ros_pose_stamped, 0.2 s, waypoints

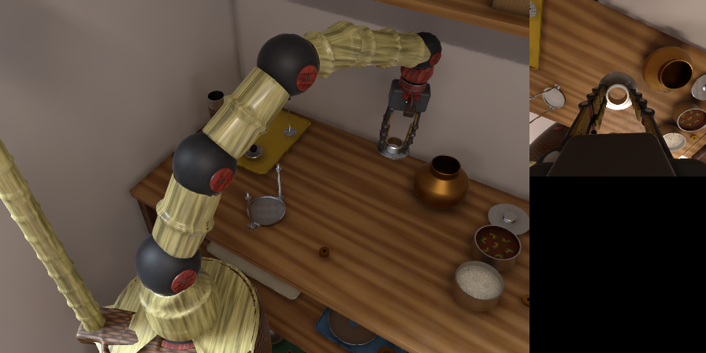R 560 -447 218, 0 10 -100, 0 -100 -10, 47. Base. Camera -484 -343 1141, 68 17 -72, 18 -98 -7
pose: {position: {x: 0.5599, y: -0.4472, z: 0.2178}, orientation: {x: -0.999, y: 0.000, z: 0.002, w: 0.050}}
gripper: {position: 0.0471}
base: {forward: 0.0000, left: 0.0000, turn_left: 0.000}

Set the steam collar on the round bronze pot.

pose: {position: {x: 0.5687, y: -0.5010, z: 0.2187}, orientation: {x: -0.999, y: 0.000, z: 0.002, w: 0.051}}
gripper: {position: 0.0377}
base: {forward: 0.0002, left: 0.0000, turn_left: 0.000}
